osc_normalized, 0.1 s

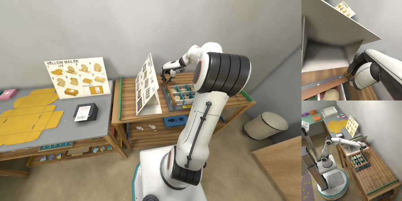R 652 -95 120, 4 3 -100, 70 71 5, 13, tips 21 49 177, 33 83 178, 9 84 178, -14 57 94, -30 55 85. Base. Camera 18 143 652, 64 -10 -77, -16 -99 0

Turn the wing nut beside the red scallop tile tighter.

[0.005, 0.002, -0.006, 0.005, 0.000, -0.170, 0.81, 0.000, 0.000, 0.000, 0.000, 0.000, 0.000, 0.000, 0.000, 0.000, 0.000, 0.000, 0.000, 0.000, 0.000, 0.000, 0.000, 0.000, 0.000]
